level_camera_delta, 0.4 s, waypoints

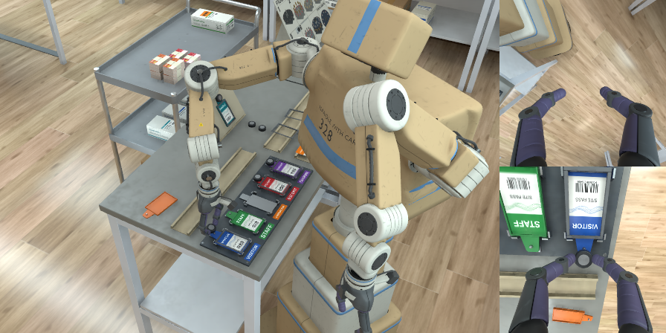R -119 1159 1041, 0 100 0, -48 0 -88, 24, tips 0 -19 146, 0 22 147. L 212 978 608, 0 100 0, 32 0 -95, 53, tips 0 35 146, 0 -35 147. Base. Camera 1204, 0 66 75, 100 0 0

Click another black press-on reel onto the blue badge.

R507499494500500500486t500511496i500484495 L501500499500500500499t500500500i500499500 B500500500
